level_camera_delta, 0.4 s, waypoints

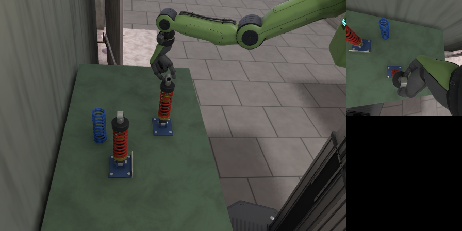R 55 645 954, 55 80 -25, -71 60 37, 20, tips 15 22 124, 15 71 125, 6 43 74, -10 40 66. Base. Camera 916, 8 66 75, 99 -11 0

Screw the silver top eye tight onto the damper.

R499500498497428500494t500507500i500500500m500500500r500500500 B500500500
